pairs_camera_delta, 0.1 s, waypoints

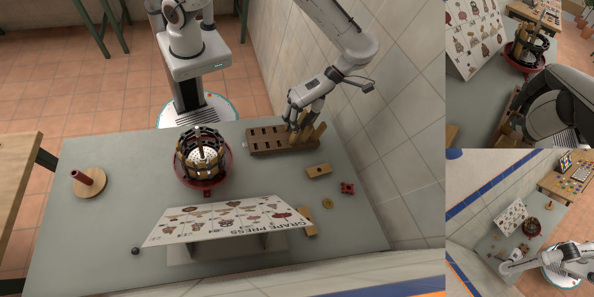R 287 -83 788, 4 68 73, -99 11 -6, 6, tips 21 52 176, 34 79 178, 9 79 178, -14 57 91, -30 56 81. Base. Camera 806, 0 -48 -88

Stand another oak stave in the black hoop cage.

position x=+0 y=-8 z=-15 rotation rx=+0.0 ry=-0.1 rz=+0.0 grip=-6 thumb thumb_x=+3 thumb_y=+27 thumb_z=-10 index index_x=-3 index_y=-14 index_z=-5 middle middle_x=-1 middle_y=-13 middle_z=-7 ring ring_x=+0 ring_y=+0 ring_z=-5 little little_x=+1 little_y=+1 little_z=-4 | base forward=+0 left=+0 turn_left=+0.0
